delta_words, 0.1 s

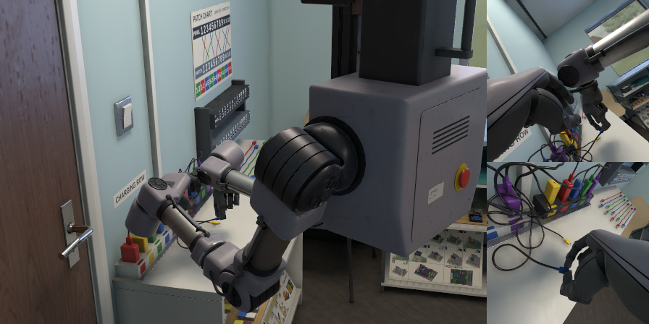R -82 721 1528, -1 98 -19, -9 19 98, 1, tips 15 34 108, 22 55 110, 5 45 64, -12 42 57, -27 39 53. L -144 594 1402, 30 61 73, -18 79 -59, 23, tips 20 -28 124, 22 -66 125, 5 -66 125, -11 -32 67, -26 -32 61. Base. Camera 785, -1 34 94, 100 3 0

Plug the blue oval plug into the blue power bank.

R right 0 close 1t501503499i500496498m500500500r500500500l500500500 L right 0 close 1t500500500i500500499m500500500r500500500l500499500 B500494502
